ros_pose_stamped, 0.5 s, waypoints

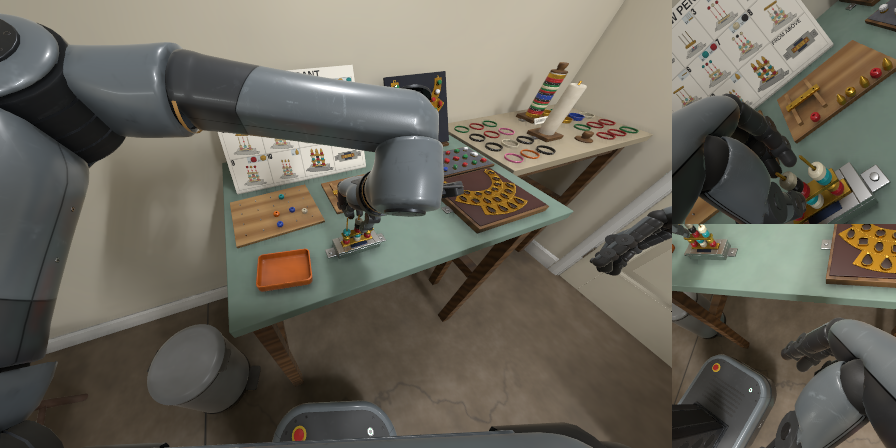R 265 -435 1015, -60 47 -65, 79 25 -56, 96, tips 17 -13 122, 29 106 123, 6 107 125, -18 107 121. L 457 -65 941, 11 3 -99, -94 -31 -11, 23, tips 16 -27 124, 25 -67 124, 6 -67 125, -13 -40 65. Base. Head -2 46. Camera 131 -3 1267, 69 -3 -72, -4 -100 0
right_pose: {position: {x: 0.2651, y: -0.4346, z: 1.0147}, orientation: {x: -0.612, y: -0.671, z: 0.034, w: 0.419}}
right_gripper: {position: 0.0960}
right_thumb: {thumb_x: 0.0169, thumb_y: -0.0127, thumb_z: 0.1219}
right_index: {index_x: 0.0291, index_y: 0.1060, index_z: 0.1235}
right_middle: {middle_x: 0.0056, middle_y: 0.1070, middle_z: 0.1246}
right_ring: {ring_x: -0.0180, ring_y: 0.1068, ring_z: 0.1211}
left_pose: {position: {x: 0.4569, y: -0.0649, z: 0.9410}, orientation: {x: -0.810, y: 0.584, z: -0.033, w: 0.044}}
left_gripper: {position: 0.0232}
left_thumb: {thumb_x: 0.0164, thumb_y: -0.0271, thumb_z: 0.1236}
left_index: {index_x: 0.0253, index_y: -0.0666, index_z: 0.1242}
left_middle: {middle_x: 0.0056, middle_y: -0.0670, middle_z: 0.1248}
left_ring: {ring_x: -0.0131, ring_y: -0.0401, ring_z: 0.0647}
base: {forward: 0.0000, left: 0.0000, turn_left: 0.000}
head: {pan: -0.036, tilt: 0.804}

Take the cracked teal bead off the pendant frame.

left_pose: {position: {x: 0.4561, y: -0.0641, z: 0.9600}, orientation: {x: -0.810, y: 0.584, z: -0.034, w: 0.044}}
left_thumb: {thumb_x: 0.0165, thumb_y: -0.0274, thumb_z: 0.1236}
left_index: {index_x: 0.0258, index_y: -0.0667, index_z: 0.1242}
left_middle: {middle_x: 0.0056, middle_y: -0.0671, middle_z: 0.1247}
left_ring: {ring_x: -0.0131, ring_y: -0.0402, ring_z: 0.0666}
